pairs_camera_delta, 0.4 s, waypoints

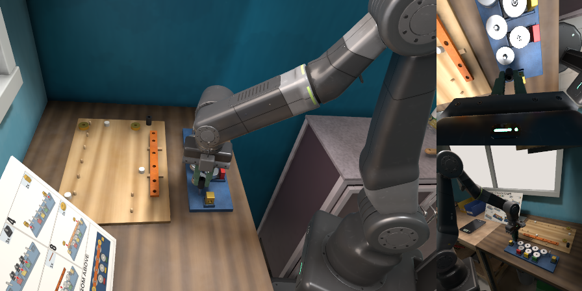R -41 89 797, -17 75 64, 99 14 9, 16. Base. Camera 1509, 17 -75 -64

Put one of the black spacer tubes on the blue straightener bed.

position x=-5 y=+22 z=+19 rotation rx=+0.0 ry=+0.0 rz=+0.1 grip=-16 | base forward=+0 left=+0 turn_left=+0.0
